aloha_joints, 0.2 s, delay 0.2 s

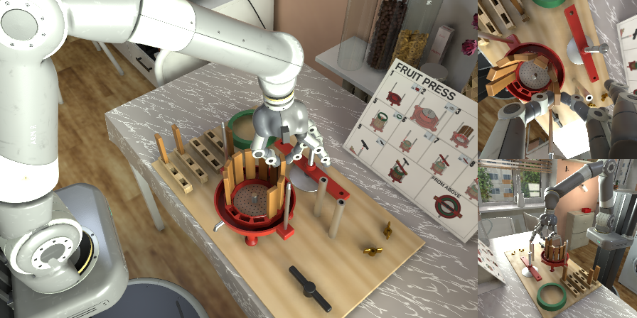R joints -18 16 -17 108 -13 61 1, 570 19 226, 8 -3 -100, 95 -30 8, 6, tips 0 -16 175, 30 94 176, 0 12 177, -30 95 176. Torso joints 706. Camera 265 -472 899, 24 60 -76, 90 -42 -5
[-0.315, 0.274, -0.302, 1.890, -0.225, 1.070, 0.009, 0.04, 0.000, -0.016, 0.175, 0.030, 0.094, 0.176, 0.000, 0.012, 0.177, -0.030, 0.095, 0.176, 0.706]

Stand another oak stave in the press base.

[-0.314, 0.275, -0.301, 1.897, -0.219, 1.055, 0.012, 0.00, 0.000, 0.000, 0.168, 0.030, 0.094, 0.176, 0.000, -0.013, 0.164, -0.030, 0.095, 0.177, 0.706]
